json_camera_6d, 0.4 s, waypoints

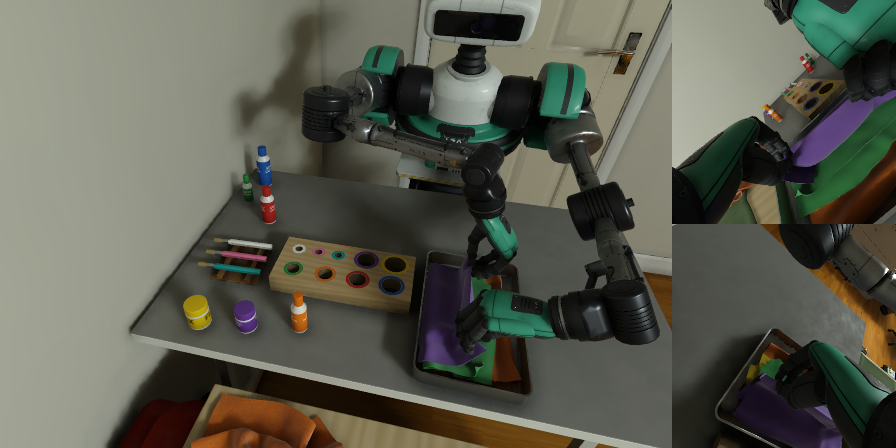R 267 74 811, -34 68 65, 90 43 3, 0, tips 16 45 122, 22 57 125, 4 55 124, -13 51 121, -28 53 109. L 221 180 674, -34 68 65, 84 53 -11, 0, tips 16 -42 123, 21 -55 126, 4 -54 125, -13 -49 122, -28 -51 109. Base. Camera 630, 1 -79 -61
{"right": {"position": [0.267, 0.074, 0.811], "rotation": [0.257, -0.598, 0.759, 0.903, 0.428, 0.031], "gripper": 0.000, "thumb": [0.016, 0.045, 0.122], "index": [0.022, 0.057, 0.125], "middle": [0.004, 0.055, 0.124], "ring": [-0.013, 0.051, 0.121], "little": [-0.028, 0.053, 0.109]}, "left": {"position": [0.221, 0.180, 0.674], "rotation": [0.417, -0.510, 0.752, 0.843, 0.527, -0.110], "gripper": 0.000, "thumb": [0.016, -0.042, 0.123], "index": [0.021, -0.055, 0.126], "middle": [0.004, -0.054, 0.125], "ring": [-0.013, -0.049, 0.122], "little": [-0.028, -0.051, 0.109]}, "base": [0.000, 0.000, 0.000]}

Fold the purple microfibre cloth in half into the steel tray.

{"right": {"position": [0.292, 0.095, 0.819], "rotation": [0.256, -0.596, 0.761, 0.904, 0.426, 0.030], "gripper": 0.000, "thumb": [0.017, 0.057, 0.117], "index": [0.021, 0.046, 0.121], "middle": [0.004, 0.052, 0.123], "ring": [-0.013, 0.052, 0.121], "little": [-0.028, 0.054, 0.109]}, "left": {"position": [0.247, 0.202, 0.683], "rotation": [0.417, -0.510, 0.752, 0.843, 0.526, -0.111], "gripper": 0.000, "thumb": [0.017, -0.058, 0.117], "index": [0.020, -0.043, 0.121], "middle": [0.005, -0.051, 0.123], "ring": [-0.013, -0.050, 0.122], "little": [-0.028, -0.051, 0.109]}, "base": [0.000, 0.000, 0.000]}
